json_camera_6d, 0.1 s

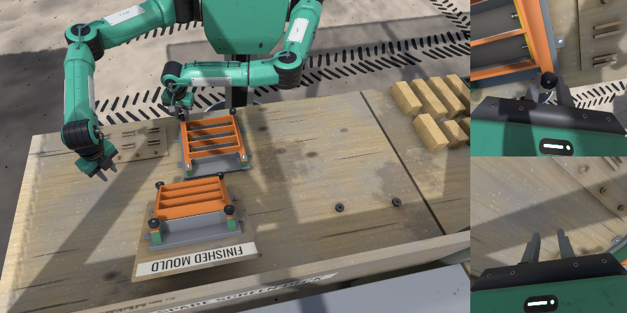R -416 55 949, -1 54 84, 56 -70 45, 31. L -207 -156 1130, -1 54 84, -98 -18 10, 27. Base. Camera 953, 1 -54 -84
{"right": {"position": [-0.416, 0.055, 0.949], "rotation": [-0.831, -0.472, 0.295, 0.557, -0.696, 0.454], "gripper": 0.031}, "left": {"position": [-0.207, -0.156, 1.130], "rotation": [-0.202, 0.822, -0.533, -0.979, -0.175, 0.100], "gripper": 0.027}, "base": [0.000, 0.000, 0.000]}

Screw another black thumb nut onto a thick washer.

{"right": {"position": [-0.416, 0.055, 0.950], "rotation": [-0.831, -0.473, 0.294, 0.557, -0.695, 0.455], "gripper": 0.031}, "left": {"position": [-0.209, -0.155, 1.133], "rotation": [-0.632, 0.652, -0.420, -0.775, -0.538, 0.332], "gripper": 0.000}, "base": [0.000, 0.000, 0.000]}
